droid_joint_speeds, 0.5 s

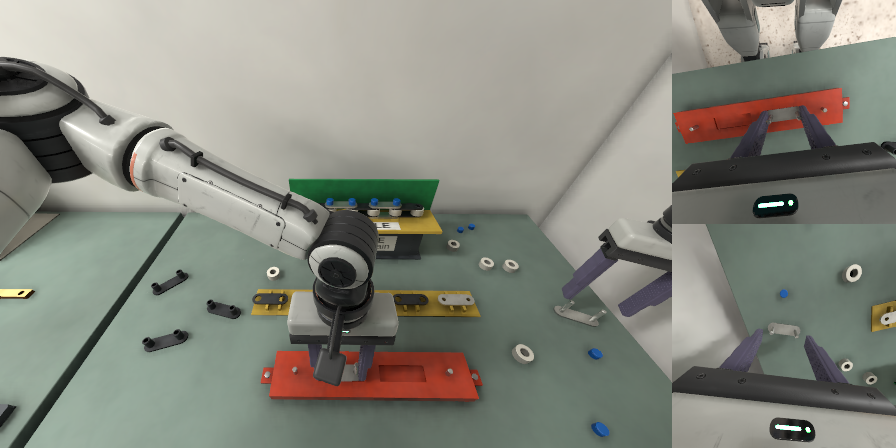R joints 98 73 -101 92 -88 86 -144, 451 -453 67, 0 0 -100, 29 96 0, 78. L joints 104 14 -109 118 102 -69 103, 288 16 43, -11 -1 -99, -9 100 0, 58. Torso joints 309. Base. Camera 153 9 485, 73 8 -68, 11 -99 0

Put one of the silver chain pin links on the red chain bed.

[0.00, 0.00, 0.00, 0.00, 0.00, 0.00, 0.00, 0.39, -0.01, -0.01, 0.00, -0.03, 0.00, -0.01, -0.02, 0.65, 0.000, 0.000, 0.000, 0.000]
